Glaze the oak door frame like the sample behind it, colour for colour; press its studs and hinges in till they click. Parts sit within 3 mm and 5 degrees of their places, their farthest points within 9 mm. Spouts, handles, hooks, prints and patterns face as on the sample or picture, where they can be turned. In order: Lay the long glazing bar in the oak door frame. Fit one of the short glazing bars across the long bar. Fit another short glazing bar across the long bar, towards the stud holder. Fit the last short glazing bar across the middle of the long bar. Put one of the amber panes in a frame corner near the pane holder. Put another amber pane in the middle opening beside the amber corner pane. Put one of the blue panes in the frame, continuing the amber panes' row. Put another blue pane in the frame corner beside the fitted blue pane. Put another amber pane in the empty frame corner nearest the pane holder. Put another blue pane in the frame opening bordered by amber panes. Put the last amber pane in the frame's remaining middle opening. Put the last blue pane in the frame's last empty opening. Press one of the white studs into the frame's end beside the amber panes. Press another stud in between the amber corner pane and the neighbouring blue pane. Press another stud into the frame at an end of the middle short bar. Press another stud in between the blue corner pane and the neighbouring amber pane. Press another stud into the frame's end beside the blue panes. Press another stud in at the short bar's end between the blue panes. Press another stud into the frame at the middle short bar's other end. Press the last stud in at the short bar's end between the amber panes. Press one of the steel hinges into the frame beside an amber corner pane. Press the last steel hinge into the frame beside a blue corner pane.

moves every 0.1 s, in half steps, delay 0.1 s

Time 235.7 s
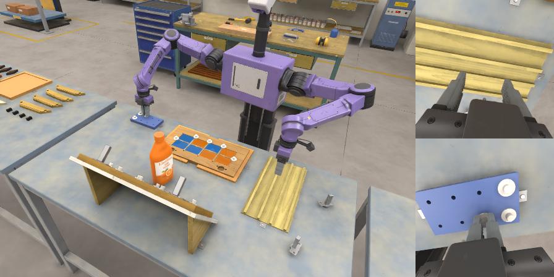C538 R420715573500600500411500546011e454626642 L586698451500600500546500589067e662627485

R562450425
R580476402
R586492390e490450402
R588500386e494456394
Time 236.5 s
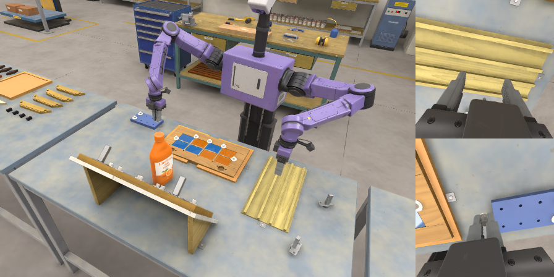C538 R443705544499600501411499546011e454609616 L586698451500600500546500589067e661627485

R590500388e524486385
R590500388e531492385
R588500389e536498389
R590500388e542504390
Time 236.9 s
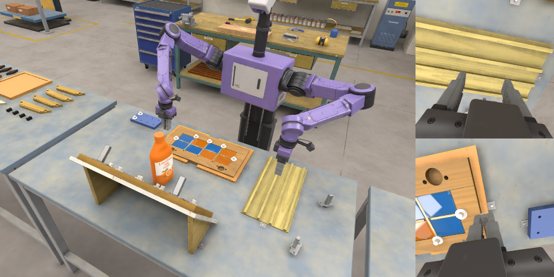C538 R458705525499600501411499546011e457606596 L586698451500600500546500589067e661626485

R588502389e547510393
R584508394e549518399
R575516405e546526409
R552528431
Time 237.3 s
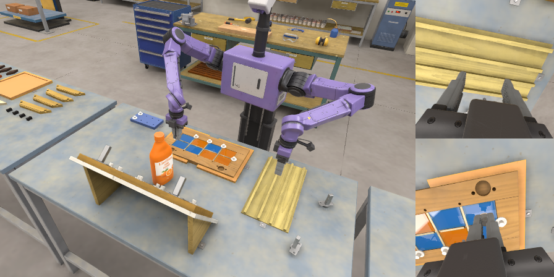C538 R473706507500600501411499546011e465607578 L587698451500600500546500589067e661627485

R527536462
R508530487
R500516497
hold
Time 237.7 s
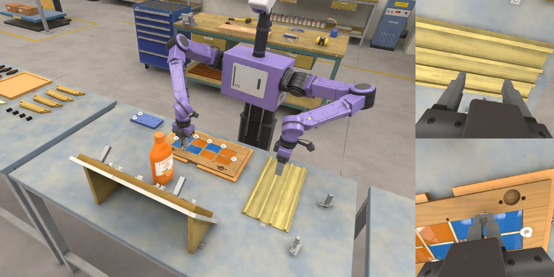C538 R480711498500600500411500546011e469612568 L587698451500600500546500589067e661627485

hold
hold
R499504498
R497508500
